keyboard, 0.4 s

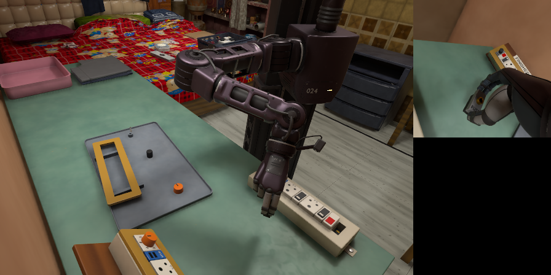R 168 467 400, -1 100 0, -41 0 -91, 40, tips 13 11 105, 20 63 106, 6 63 105, -9 35 47, -18 35 42. Base. Camera 568, 3 58 81, 100 -4 0

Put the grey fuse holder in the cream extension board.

> d81 s13 e13 x15
